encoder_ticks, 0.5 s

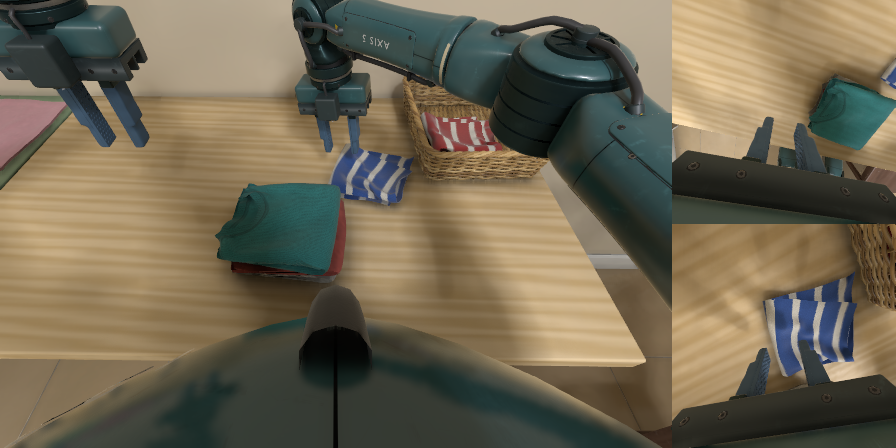R joints 90 -4 -94 43 -91 95 -118, 571 -11 62, -3 -14 -99, -26 -95 14, 39. L joints 103 55 -81 110 -76 107 -123, 408 245 204, -1 2 -100, 1 -100 -2, 29. Torso joints 303. Base. Head 0 52. Camera 105 0 424, 62 0 -79, 0 -100 0
3076,2001,982,2536,1010,3127,707,39,3219,2675,1128,3294,1184,3266,653,29,303,0,0,2048,2047,2639

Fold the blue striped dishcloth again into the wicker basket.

3067,1996,978,2529,1005,3117,706,39,3219,2675,1128,3293,1184,3266,653,29,303,0,0,2048,2049,2638
